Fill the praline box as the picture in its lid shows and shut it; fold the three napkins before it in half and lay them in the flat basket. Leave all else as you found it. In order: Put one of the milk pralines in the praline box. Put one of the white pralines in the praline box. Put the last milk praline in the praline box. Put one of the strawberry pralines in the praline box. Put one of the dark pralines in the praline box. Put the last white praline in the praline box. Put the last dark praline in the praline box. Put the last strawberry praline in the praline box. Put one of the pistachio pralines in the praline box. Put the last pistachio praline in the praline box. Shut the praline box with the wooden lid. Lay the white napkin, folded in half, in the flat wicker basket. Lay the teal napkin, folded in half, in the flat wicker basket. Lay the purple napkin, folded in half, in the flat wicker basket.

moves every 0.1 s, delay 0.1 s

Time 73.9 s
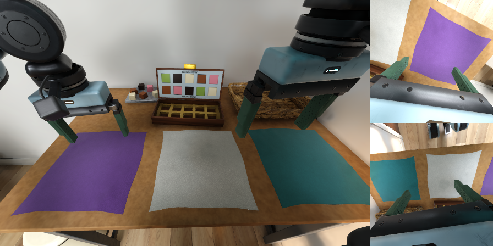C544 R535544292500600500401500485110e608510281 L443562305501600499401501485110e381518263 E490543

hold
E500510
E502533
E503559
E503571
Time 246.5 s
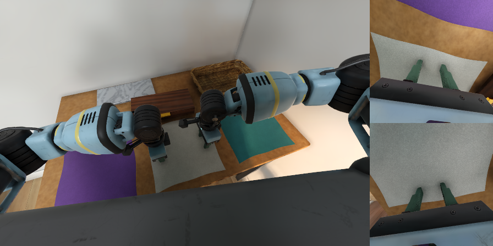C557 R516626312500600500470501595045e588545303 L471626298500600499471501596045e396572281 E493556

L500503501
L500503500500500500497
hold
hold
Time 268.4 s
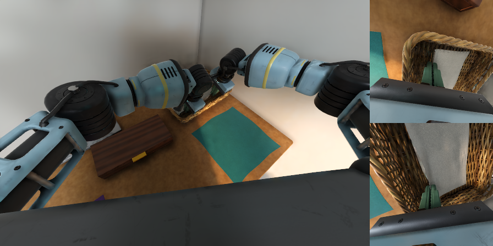C557 R535622376489596526444472578002e586550303 L497621350484596523444473578002e444553295 E493556

R500500500500500500522 L500500500500500500522
hold
hold
hold
hold
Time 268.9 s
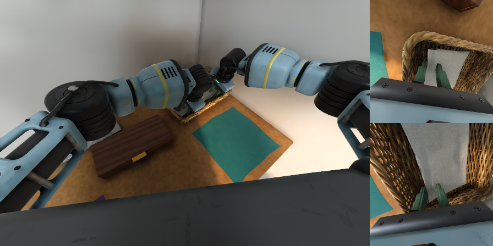C557 R535622376489596526444472578024e586550303 L497621350484596523444472578024e444553295 E493556

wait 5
R500499500 L500499500
R500497499500500499500 L500498500
R501494498499500499500 L501495499499500499500
R502491497498500499500 L502491497498500498500
R502488497498500498503 L503488496498500498503
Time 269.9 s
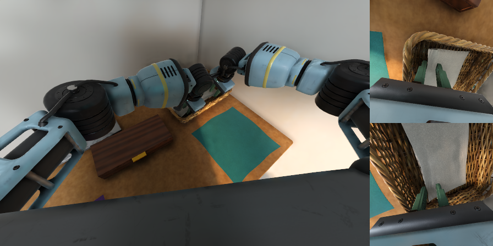C557 R536620376490596525444474579024e586548303 L498620349485597522444474579024e444552295 E493556

R502487497498500498500 L503487496498500499500
R503485496495500498507 L502485496495500497508
R505482495491500496500 L503482495492500494500
R504479494488499495509 L504480494490500493508
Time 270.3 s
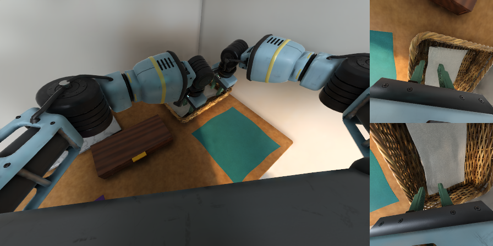C557 R537614374493598519443481580034e585544304 L499613347489598516443481580035e442549296 E493556

R504479494488499495500 L504479493490500493500
R504482495490499496503 L504482494492500494503
R503488496492500498500 L503487497494500496500
R501493498496500499500 L502493498496500497500
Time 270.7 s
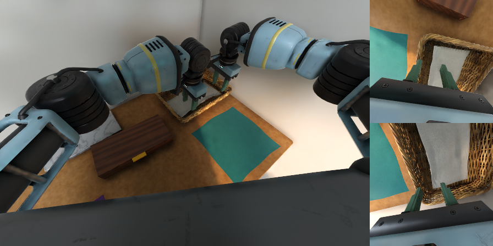C557 R538605372499600503442497581046e579541306 L501605345499600502442497581046e442547296 E493556

R501497499 L501498499
hold
hold
hold
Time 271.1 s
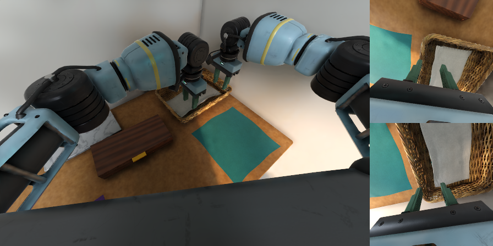C557 R539604371500600500442500581046e579540306 L501604344501600500442500581046e442547296 E493556

hold
B499500500
B492496499
B480490499
R501499498500500500500 B466485498
B455480497
